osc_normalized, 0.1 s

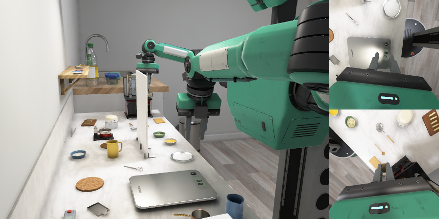R 349 -638 188, 13 20 -97, 83 -56 -1, 11. L 371 76 157, -3 -25 -97, -99 17 -1, 30. Base. Camera 663 759 405, -28 -93 -23, -96 28 1

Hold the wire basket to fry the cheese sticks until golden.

[0.020, -0.126, 0.034, -0.001, 0.000, -0.111, 0.85, 0.000, 0.000, 0.000, 0.000, 0.000, 0.000, 0.45, 0.000, 0.000, 0.000]
